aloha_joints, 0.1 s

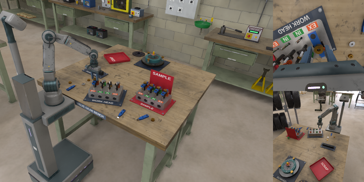R joints -47 12 -87 122 14 59 128, 363 -194 1135, -1 0 -100, -9 100 0, 39. Torso joints 590. Base. Camera -780 -1298 2050, 72 42 -55, 54 -84 6
[-0.813, 0.212, -1.511, 2.126, 0.244, 1.023, 2.228, 0.36, 0.590, 0.000, 0.000, 0.000]

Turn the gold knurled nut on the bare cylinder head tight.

[-0.753, 0.116, -1.389, 2.123, 0.128, 1.006, 1.889, 0.36, 0.589, 0.000, 0.000, 0.001]
